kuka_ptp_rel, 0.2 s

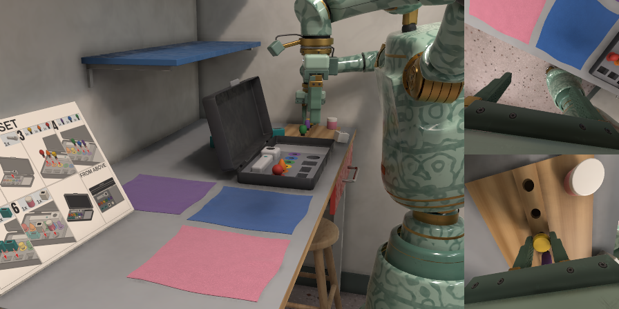R joints 121 104 -115 109 -128 101 -103, 349 -548 50, 0 0 -100, -98 21 0, 31. L joints 18 129 4 121 156 -93 54, 383 376 267, 0 0 -100, 0 -100 0, 110. Torso joints 221. Base. Camera 438 1433 469, 11 -96 -27, -99 -11 -1

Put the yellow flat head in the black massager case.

R: PTP_REL {A1 -0.18, A2 0.21, A3 3.02, A4 0.42, A5 -0.84, A6 3.72, A7 -1.81}
R: GRIP(28.4)
